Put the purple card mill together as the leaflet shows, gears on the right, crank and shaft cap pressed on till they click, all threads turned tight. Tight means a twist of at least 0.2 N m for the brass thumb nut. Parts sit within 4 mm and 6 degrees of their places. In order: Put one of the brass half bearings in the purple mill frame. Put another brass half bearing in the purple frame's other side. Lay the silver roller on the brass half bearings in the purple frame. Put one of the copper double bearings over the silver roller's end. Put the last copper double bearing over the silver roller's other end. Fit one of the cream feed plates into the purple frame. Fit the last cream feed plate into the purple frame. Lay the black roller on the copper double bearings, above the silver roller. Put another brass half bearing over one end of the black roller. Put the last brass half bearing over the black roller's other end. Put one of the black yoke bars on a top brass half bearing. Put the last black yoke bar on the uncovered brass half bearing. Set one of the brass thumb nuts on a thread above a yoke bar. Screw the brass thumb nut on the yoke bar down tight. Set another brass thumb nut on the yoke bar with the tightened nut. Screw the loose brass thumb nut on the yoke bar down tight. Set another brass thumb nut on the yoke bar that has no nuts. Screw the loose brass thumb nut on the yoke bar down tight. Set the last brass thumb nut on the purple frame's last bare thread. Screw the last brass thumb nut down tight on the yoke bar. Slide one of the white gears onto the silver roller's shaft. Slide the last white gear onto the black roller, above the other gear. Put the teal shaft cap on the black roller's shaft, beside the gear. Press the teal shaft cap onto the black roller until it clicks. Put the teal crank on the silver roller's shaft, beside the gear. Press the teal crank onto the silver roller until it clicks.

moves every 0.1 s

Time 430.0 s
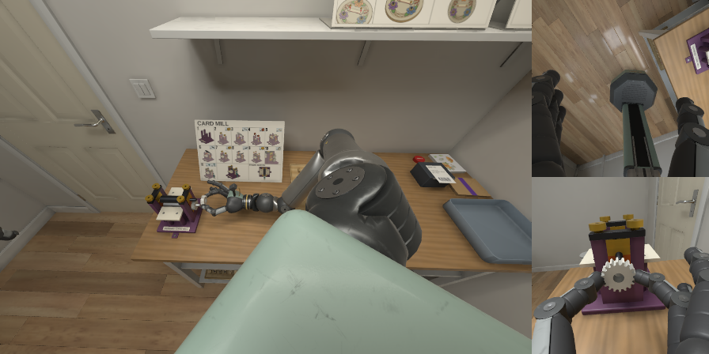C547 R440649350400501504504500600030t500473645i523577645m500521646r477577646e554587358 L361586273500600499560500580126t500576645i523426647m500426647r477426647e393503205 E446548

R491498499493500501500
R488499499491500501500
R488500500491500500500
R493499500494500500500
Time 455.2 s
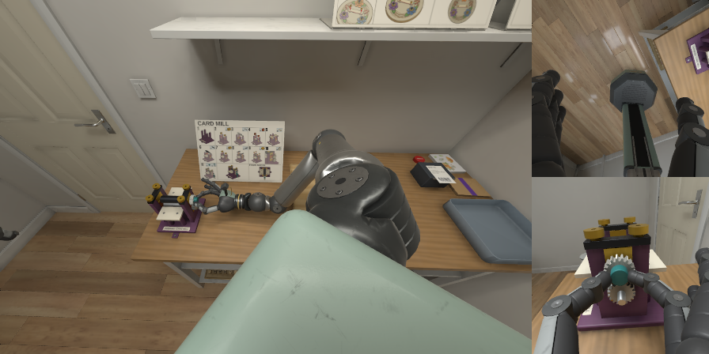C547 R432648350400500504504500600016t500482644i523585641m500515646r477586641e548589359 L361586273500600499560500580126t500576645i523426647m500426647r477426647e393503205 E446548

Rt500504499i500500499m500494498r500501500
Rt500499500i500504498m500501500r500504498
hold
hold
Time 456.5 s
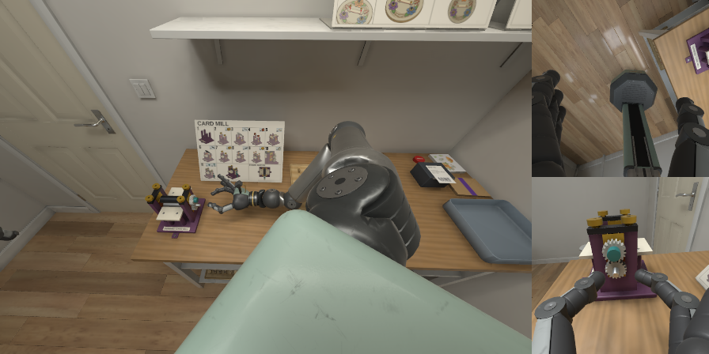C547 R449649353400509503503499600034t500473645i523601631m500524646r477601630e562579358 L361586273500600499560500580126t500576645i523426647m500426647r477426647e393503205 E446548

R558501512501497485500r500501499
R557501512501496485500r500501499
R558502513501497484500
R558502513501497484500
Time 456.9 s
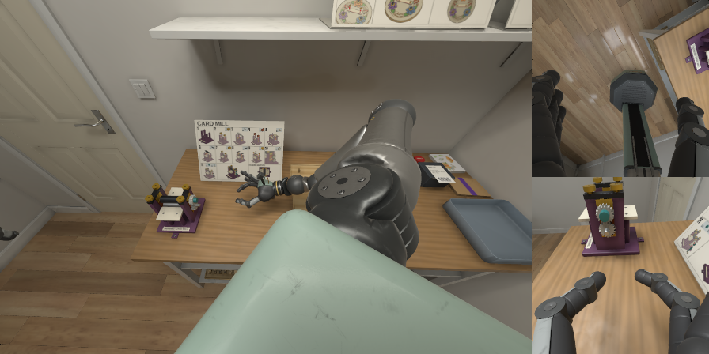C547 R475651358405532500499498600033t500474645i523603629m500525646r477602629e581561351 L361586273500600499560500580126t500576645i523426647m500426647r477426647e392503205 E446548

R558501513500497485500e534468473
R558501515500497485500
R557501516501497484500
R556502519501497484500
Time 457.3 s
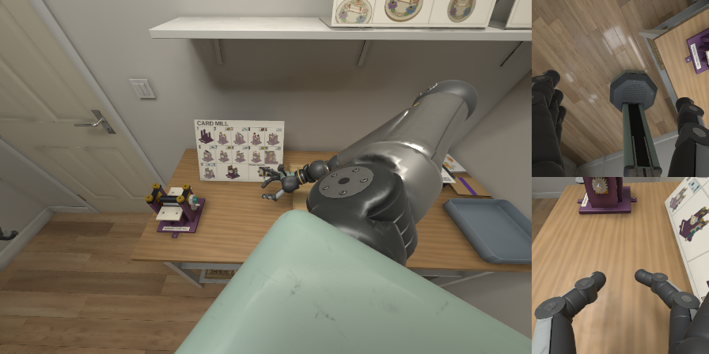C547 R501652365415553497495498600033t500474645i523603629m500525646r477602629e593547339 L361586273500600499560500580126t500576645i523426647m500426647r477426647e392503205 E446548

R555502521502497484500
R554501524503497484500
R553501525503497484500
R553501526503497484500
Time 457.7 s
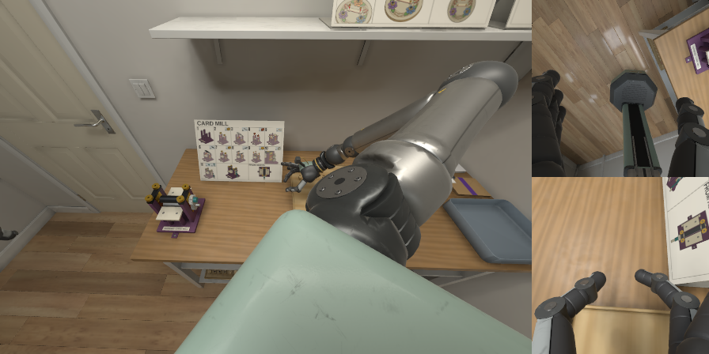C547 R525653376430571496490497599033t500474645i523603629m500525646r477602629e596537334 L360586273500600499560500580126t500576645i523426647m500426647r477426647e392503205 E446548

R552501526503497485500
R552501527503497485500
R552501527503497484500
R552501527503497484500
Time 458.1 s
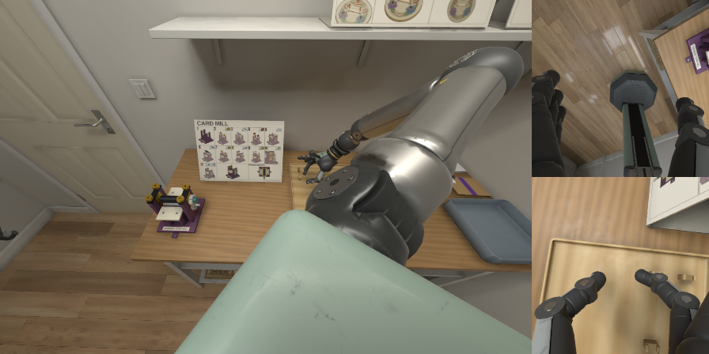C547 R549655388449586496485495599033t500474645i523603629m500524646r477602629e593533336 L360586273500600499560500580126t500576645i523426647m500426647r477426647e392503205 E446548

R551501526503498485500
R552501526503498484500
R552502526503497484500
R552502526503497484500
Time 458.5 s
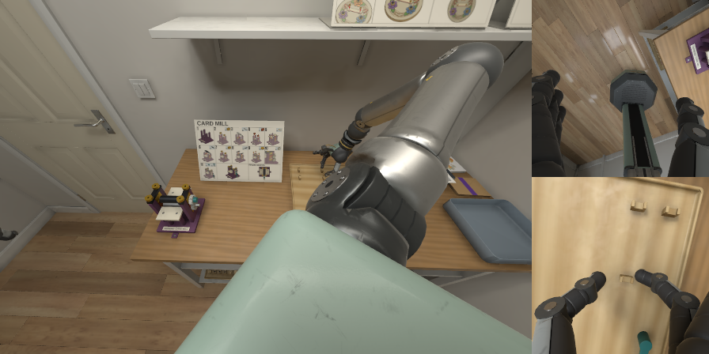C547 R572656400470595498480495598033t500474645i523603629m500524646r477602629e588533341 L360586273500600499560500580126t500576645i523426647m500426647r477426647e392503205 E446548

R552502526503497484500
R551501526504497485500
R548501524503498485500
R539501519503499488500
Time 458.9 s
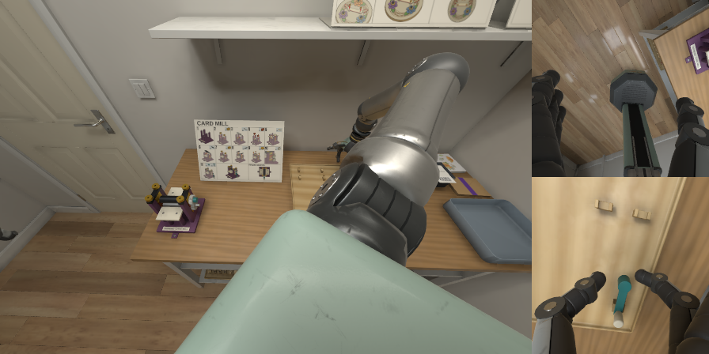C547 R595657412491600501476496597033t500474645i523603629m500524646r477602629e583539347 L360586273500600499560500580126t500576645i523426647m500426647r477426647e392503205 E446548

R527501512502499491500
R514500505
hold
R500498499
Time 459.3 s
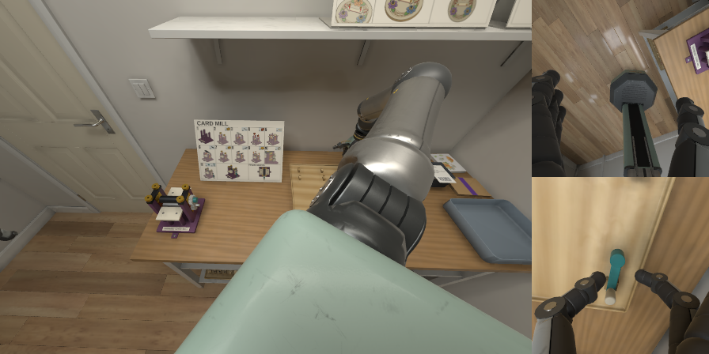C547 R603658415499600503474497597033t500474645i523603629m500524646r477602629e582543349 L360586273500600499560500580126t500576645i523426647m500426647r477426647e392503204 E446548

hold
R500500498t500498500m500502500
R501508498501501500500
R501516499501502500500
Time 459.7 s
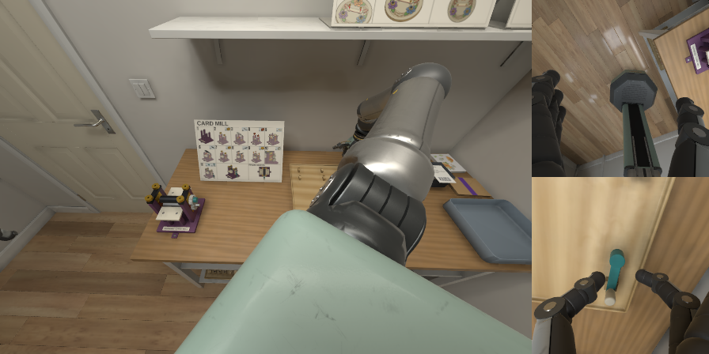C547 R603659415499600503475497597035t500473645i523603629m500526646r477602629e582544349 L360586273500600499560500580126t500576645i523426647m500426647r477426647e392503205 E446548

R501518499500502500500
R501516498
R500514498
R500512498
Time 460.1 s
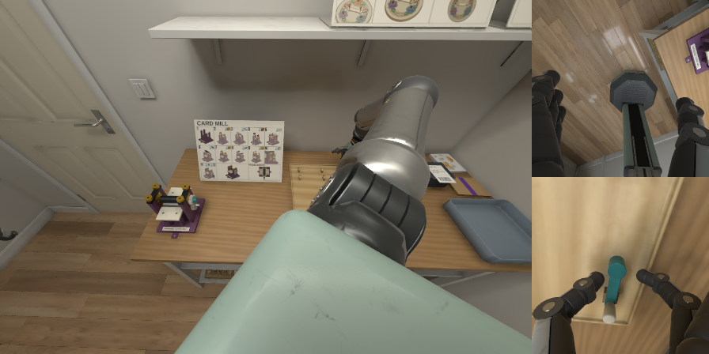C547 R603667415499600503477497597036t500472645i523603629m500526647r477602629e581550350 L360586273500600499560500580126t500576645i523426647m500426647r477426647e392503204 E446548

R501511498
R501509498
R500506498
hold
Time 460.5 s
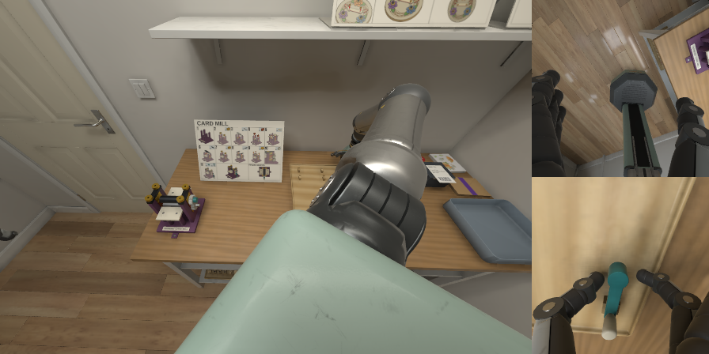C547 R603671415499600503477497597037t500472645i523603629m500526647r477602629e580554351 L360586273500600499560500580126t500576645i523426647m500426647r477426647e392503204 E446548

hold
hold
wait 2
R500498498
hold
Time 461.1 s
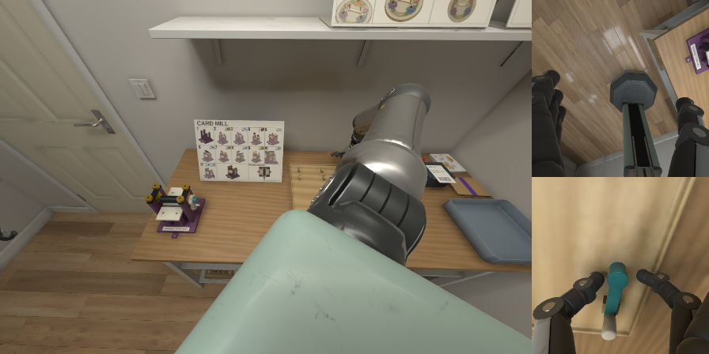C547 R603671415499600503477497597037t500472645i523603629m500526647r477602629e580554351 L360586273500600499560500580126t500576645i523426647m500426647r477426647e392503204 E446548

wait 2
Rt500503500m500497500
R500499498500501500500t500505500m500495500
hold
Rt500504500m500495500
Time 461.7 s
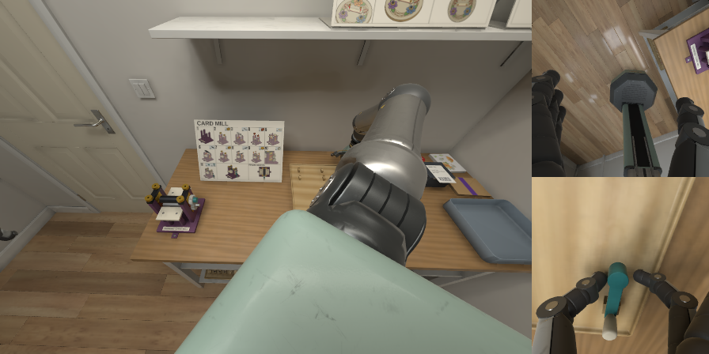C547 R603671415500600503478497597028t500476645i523603629m500522646r477602629e580554351 L360586273500600499560500580126t500576645i523426647m500426647r477426647e392503204 E446548

Rt500504500m500495500
Rt500504500m500495500
Rt500504500m500495500
Rt500504500m500495500
Rt500503499i500499501m500494498r500500501
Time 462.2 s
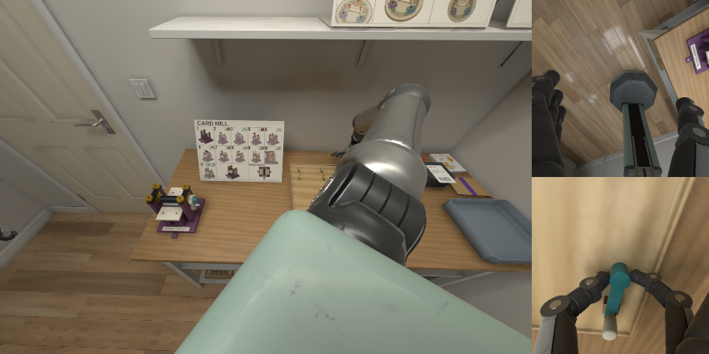C547 R603671415500600503478497597021t500479645i523603629m500518647r477602629e580554351 L360586273500600499560500580126t500576645i523426647m500426647r477426647e392503205 E446548

Rt500509497i500495504m500485494r500495504
Rt500515494i500494505m500476489r500494505
Rt500516493i500494505m500476488r500491507
R500498499t500517493i500494505m500476489r500494504
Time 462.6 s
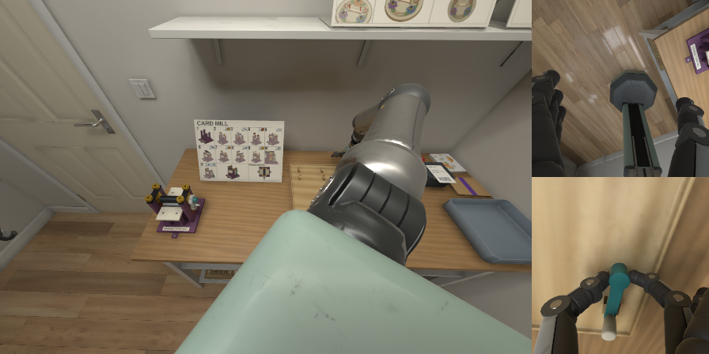C547 R603671415500600503478497597018t500480644i523597633m500516646r477594637e580554351 L360586273500600499560500580126t500576645i523426647m500426647r477426647e392503204 E446548

R500496498i500494505m500476489r500497502
R500487498i500493505r500499500
R498478497i500493504
R486478490501499504500i500493504r500502499
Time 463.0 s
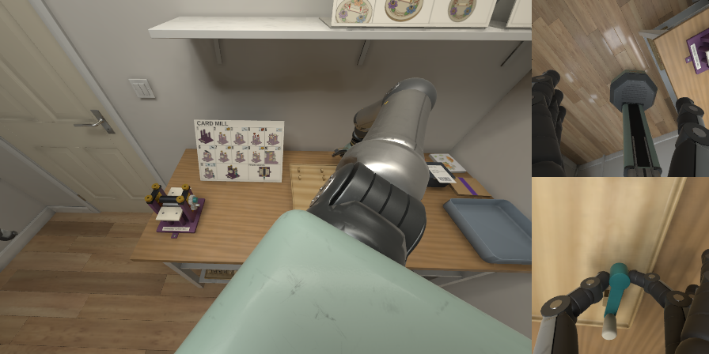C547 R602666415500600503478497597018t500481644i523590639m500516646r477586642e581549350 L360586273500600499560500580126t500576645i523426647m500426647r477426647e392503204 E446548

R473483482500500509500i500493504
R461489474499500513500i500493504
R453495469499500515500i500493504
R450497467499501516500
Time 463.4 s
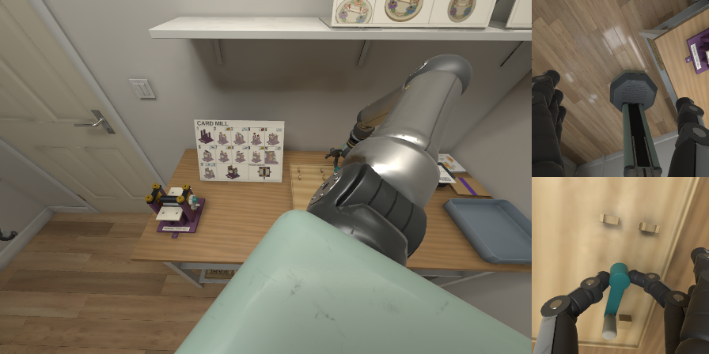C547 R586662406483598503478493597017t500481644i523582643m500516646r477588640e586537344 L360586273500600499560500580126t500576645i523426647m500426647r477426647e392503205 E446548

R449498468499501517500
R449498468499500517500
R448498467499500517500
R449498467499501516500
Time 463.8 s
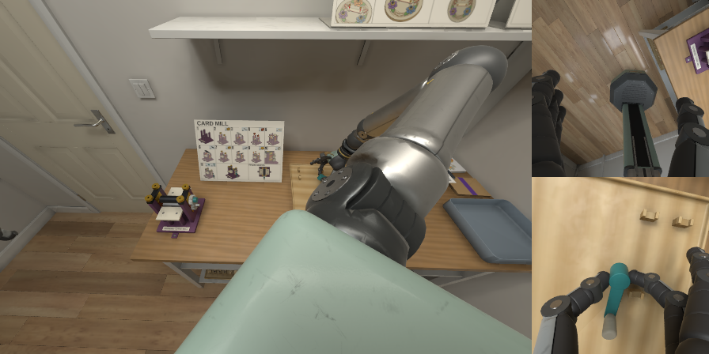C547 R563661392459591502481489598017t500481644i523579645m500516646r477589640e591534338 L360586273500600499560500580126t500576645i523426647m500426647r477426647e392503205 E446548

R450498468499501516500
R448498468499500517500
R448498469499500517500
R447498471499500517500
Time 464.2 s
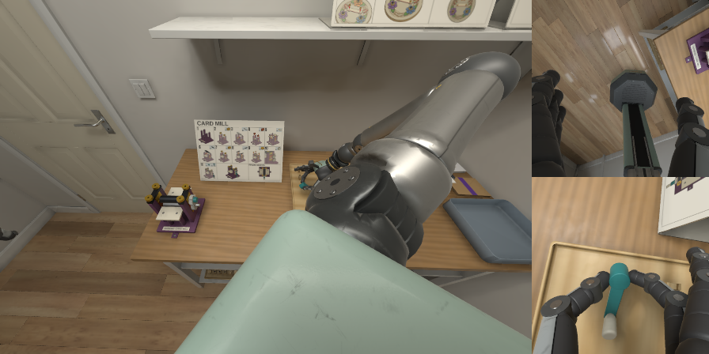C547 R540660379439579501485487598017t500481644i523579645m500516646r477589640e594536335 L360586273500600499560500580126t500576645i523426647m500426647r477426647e392503205 E446548

R446498473500500517500
R445499476501501516500
R445499478501501516500
R444498480501500516500
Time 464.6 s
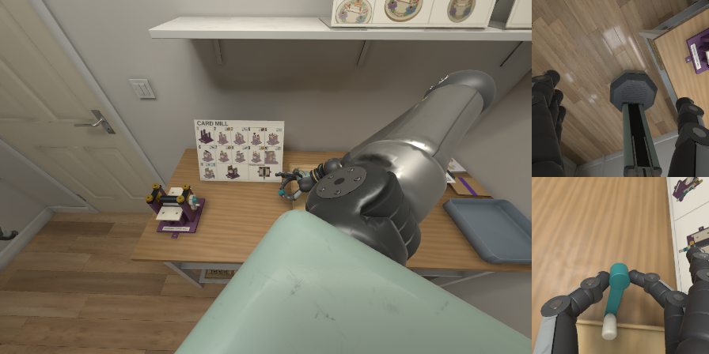C547 R515660369422562502489483598017t500481644i523579645m500516646r477589640e593544339 L360586273500600499560500580126t500576645i523426647m500426647r477426647e392503205 E446548

R443498482502500516500
R443499484502501516500
R442499484501501516500
R442499484502500516500
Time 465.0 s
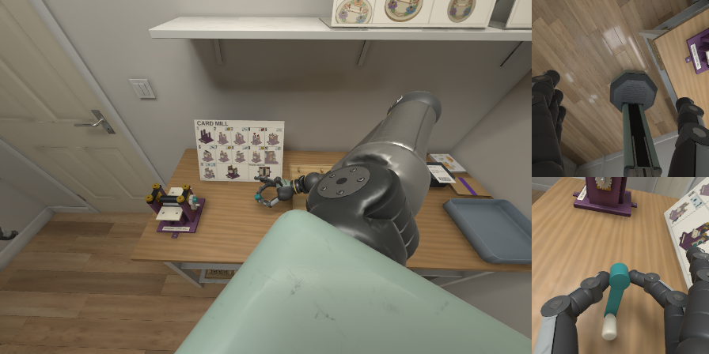C547 R489659362409541504494479597017t500481644i523579645m500516646r477589640e584558349 L360586273500600499560500580126t500576645i523426647m500426647r477426647e392503205 E446548

R442499483502500516500
R443499483501501516500
R443498484502501516500
R443499484502501515500
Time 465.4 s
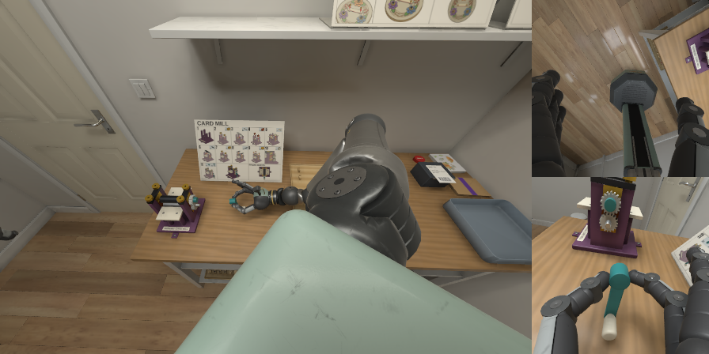C547 R463658355402518504500475597017t500481644i523579645m500516646r477589640e566577357 L361586273500600499560500580126t500576645i523426647m500426647r477426647e392503205 E446548

R447499485501501514500
R457498487501501512500
R470499490501501509500e471526497
R485499494
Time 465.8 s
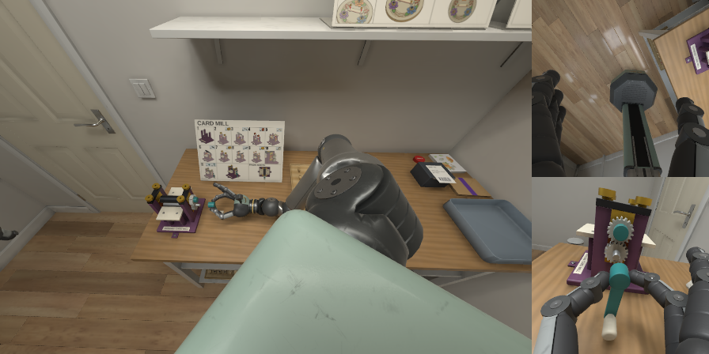C547 R444658351400501506505474596017t500481644i523579645m500516646r477589640e551592357 L361586273500600499560500580126t500576645i523426647m500426647r477426647e393503205 E446548

hold
hold
hold
hold
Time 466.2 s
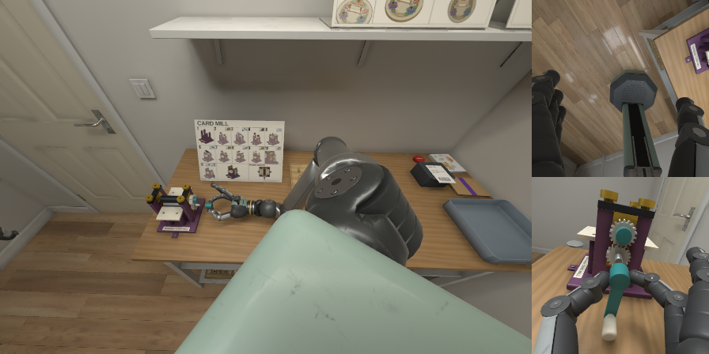C547 R443658350400500506506474596017t500481644i523579645m500516646r477589640e550593357 L361586273500600500560500580126t500576645i523426647m500426647r477426647e392503205 E446548

R500499499
hold
R500500500
hold
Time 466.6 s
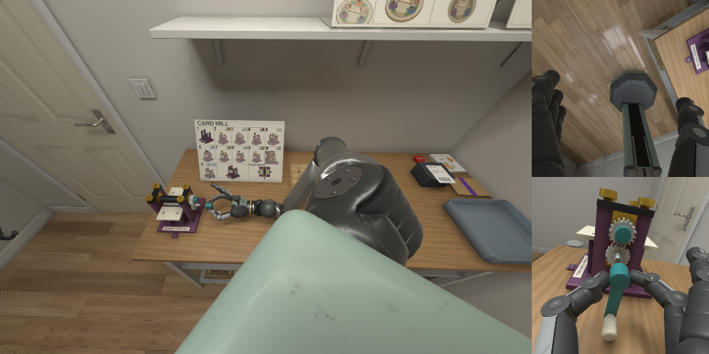C547 R443658350400500506506474596017t500481644i523579645m500516646r477589640e550593357 L361586273500600499560500580126t500576645i523426647m500426647r477426647e393503205 E446548

hold
hold
R491497497503501498500
R483496497505503496500
R487496498
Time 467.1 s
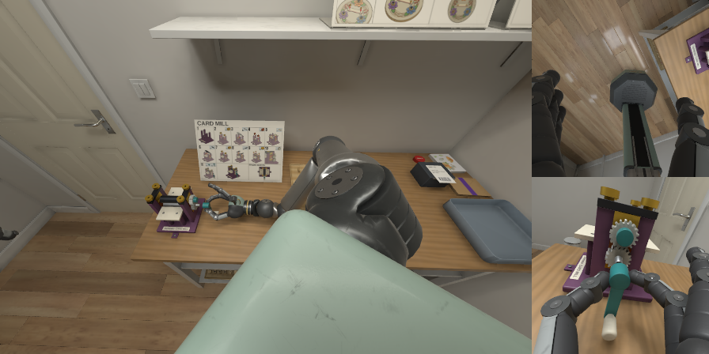C547 R439657350400502508507470595017t500481644i523579645m500516646r477589640e548593357 L361586273500600499560500580126t500576645i523426647m500426647r477426647e392503205 E446548

R496498498
hold
hold
hold
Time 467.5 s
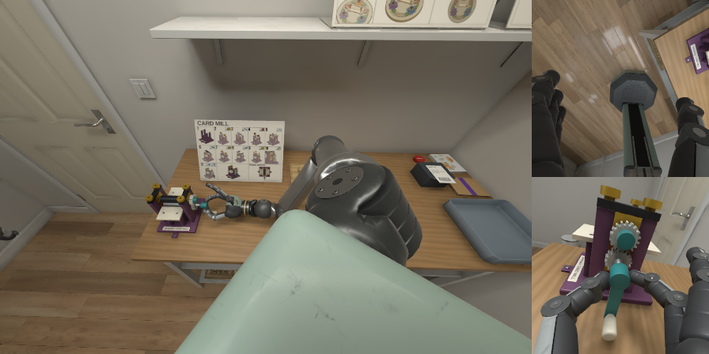C547 R438657350400503509507470595017t500481644i523579645m500516646r477589640e548593357 L361586273500600499560500580126t500576645i523426647m500426647r477426647e393503205 E446548

hold
R498498499
R496498499
R495498499
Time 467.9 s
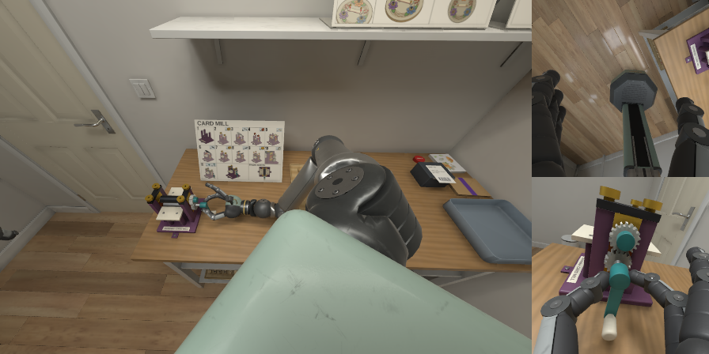C547 R437657350400503508507470595017t500481644i523579645m500516646r477589640e548593357 L361586273500600499560500580126t500576645i523426647m500426647r477426647e393503205 E446548

R496499499
R496499499
R497499499
R498499499
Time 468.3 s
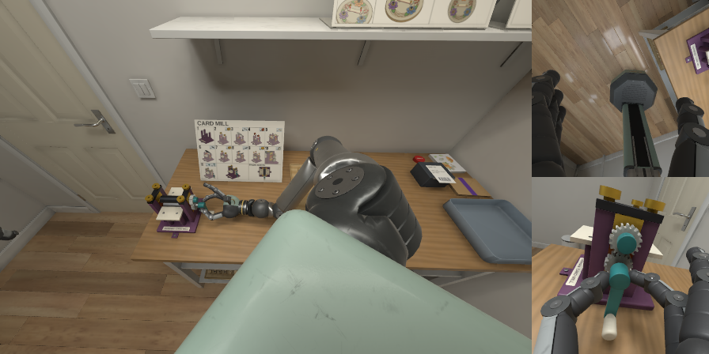C547 R436657350400503508507470595017t500481644i523579645m500516646r477589640e547593357 L361586273500600499560500580126t500576645i523426647m500426647r477426647e393503205 E446548

hold
hold
hold
R498499499500500499500
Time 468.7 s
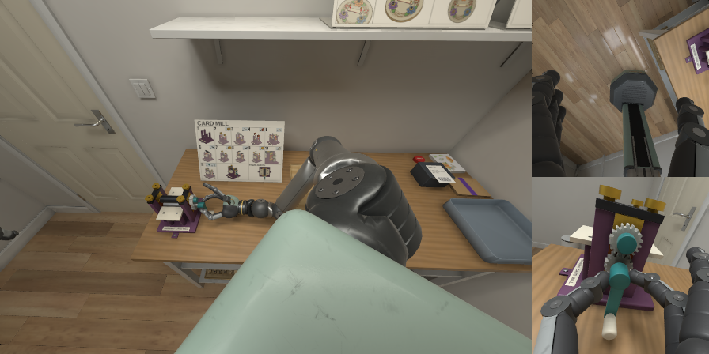C547 R435657350400503508507470595017t500481644i523579645m500516646r477589640e547593357 L361586273500600499560500580126t500576645i523426647m500426647r477426647e393503205 E446548

R495499499
R493498499500500499500
R494499498
R496499498
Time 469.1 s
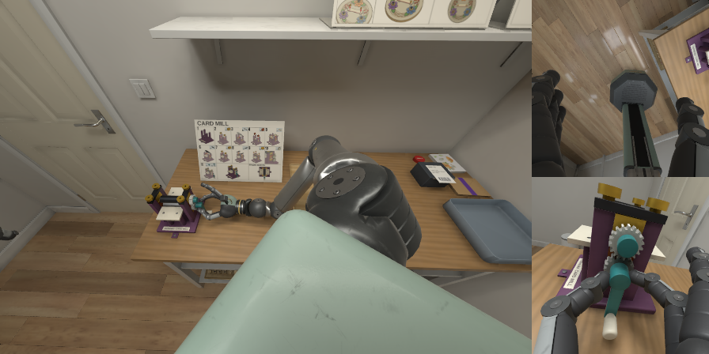C547 R433657350400504508507470595017t500481644i523579645m500516646r477589640e546593358 L361586273500600499560500580126t500576645i523426647m500426647r477426647e392503205 E446548

hold
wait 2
Rt500509497m500487495
Rt500499500m500499500
Rm500501500
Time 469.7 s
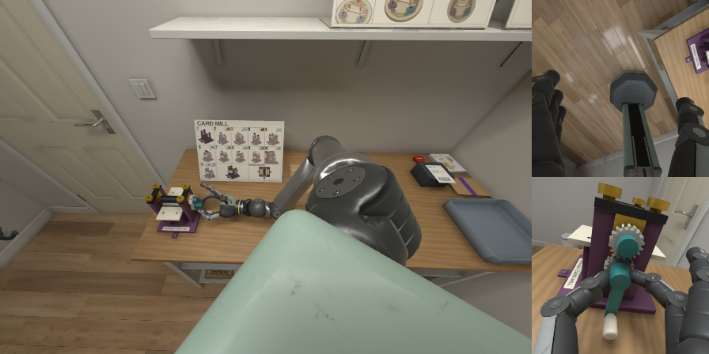C547 R433657350400504508507470595020t500480644i523579645m500517646r477589640e545593358 L361586273500600499560500580126t500576645i523426647m500426647r477426647e392503205 E446548

Rt500499500
Rt500499500
Rt500499500m500500499
Rt500495500i500502499m500505500r500501499
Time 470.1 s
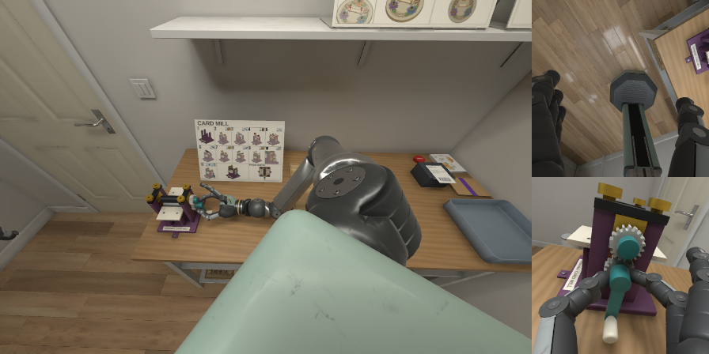C547 R432657350400504508507470595022t500479644i523579645m500518646r477589640e545593358 L361586273500600499560500580126t500576645i523426647m500426647r477426647e393503205 E446548

Rt500493500i500512493m500508500r500507495
Rt500495500i500517489r500509493
R502499499i500517489m500503500r500508494
R508499499500499501500i500513491
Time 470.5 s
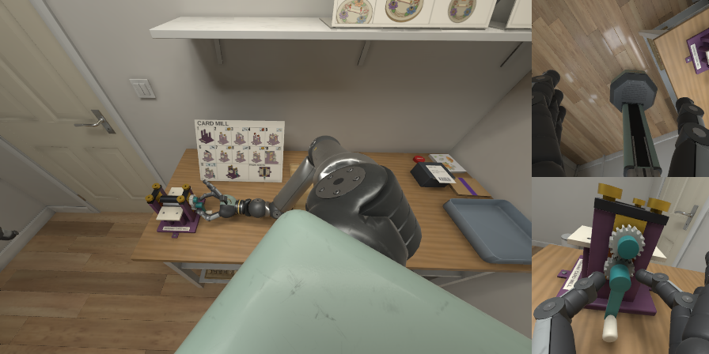C547 R433657350400504508507470595034t500473644i523596635m500525646r477593637e545593358 L361586273500600499560500580126t500576645i523426647m500426647r477426647e393503205 E446548

R514500499500498503500i500508494r500504497
R517500500500498504500i500504496r500510492
R516499500500498503500
R509499499500499502500i500502498r500506494
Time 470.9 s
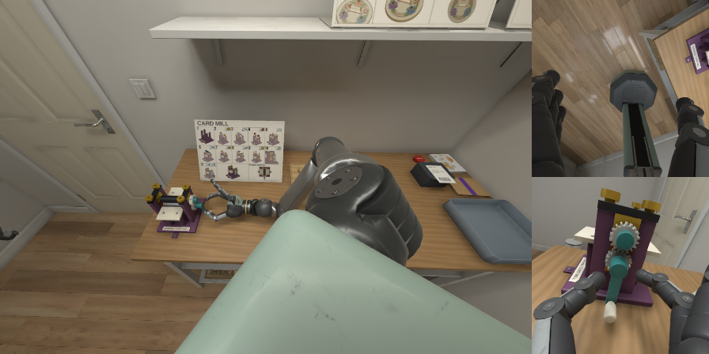C547 R439657350400500505505471595034t500473644i523599632m500525646r477600631e548594357 L361586273500600499560500580126t500576645i523426647m500426647r477426647e393503205 E446548

R503499499i500504496
Ri500504496r500503497
hold
Ri500503497m500499500r500504497
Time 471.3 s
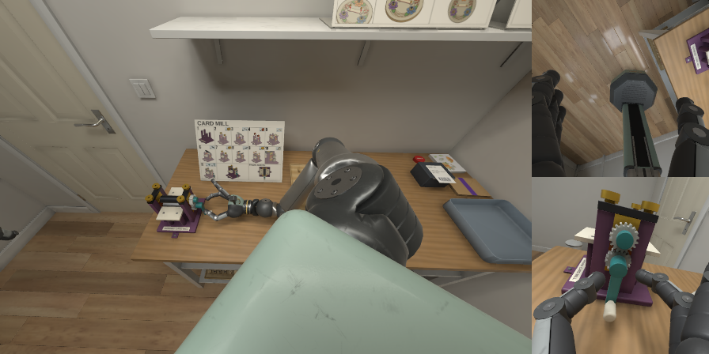C547 R440657350400499505505471595034t500473644i523599633m500525646r477600632e549594357 L361586273500600499560500580126t500576645i523426647m500426647r477426647e393503205 E446548

Rt500504500m500496500
hold
Rm500496500
Rt500504500m500496500
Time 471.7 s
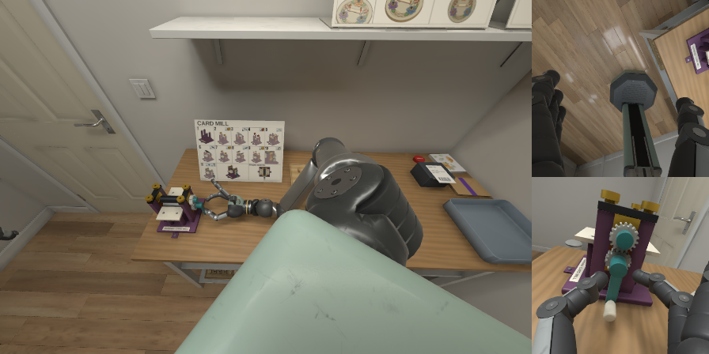C547 R440657350400499505505471595027t500477644i523599633m500521646r477602629e549594356 L361586273500600499560500580126t500576645i523426647m500426647r477426647e393503205 E446548

Rm500496501
Rt500504501m500496501
Rm500495500
Rt500504501m500494500
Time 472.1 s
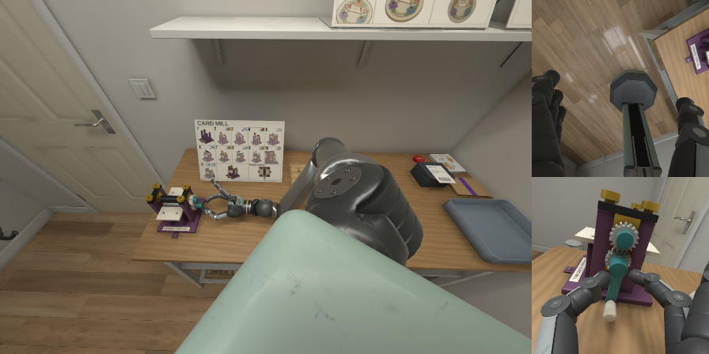C547 R440657350400499505505471595018t500480645i523599633m500516647r477603629e549594356 L361586273500600499560500580126t500576645i523426647m500426647r477426647e393503205 E446548

Rt500505500m500494500
R500499499t500506500m500494500
R497500499t500506500m500494500
R494500499t500505500m500494500
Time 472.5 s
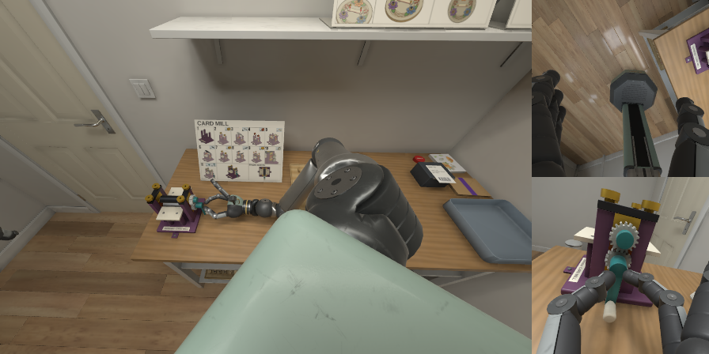C547 R439657350400499505505471595006t500486645i523599633m500509647r477603629e548594356 L361586273500600499560500580126t500576645i523426647m500426647r477426647e393503205 E446548

R493499498t500505500m500494500e491500502
R493499498t500506500e491500502
R492499498501499500500t500501500m500499500
R491499498t500512494i500502498m500482491r500498502
